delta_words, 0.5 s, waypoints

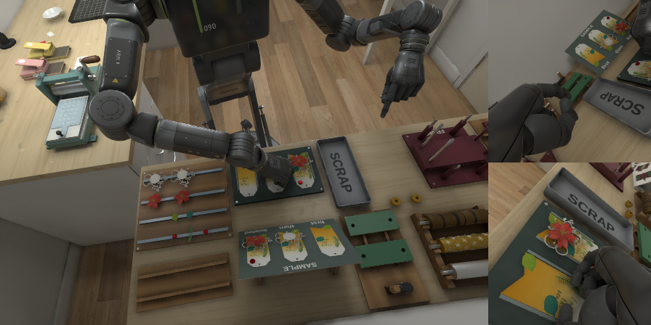R 30 739 370, -7 100 0, 100 7 4, 14, tips 18 26 106, 18 67 108, 6 43 74, -10 41 66, -21 39 60. L 358 585 515, -9 96 -26, 29 28 92, 0, tips 33 -78 94, 29 -110 122, 6 -40 64, -10 -38 59, -22 -38 55. Base. Camera 747, -8 86 50, 100 9 0

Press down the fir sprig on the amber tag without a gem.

R left 4 down 7 near 3 tipleft 1 open 1t500500500i500500500m500500500r500500499l501500499 L right 0t500500500i500500500m500500500r500500500l500500500 B500500500
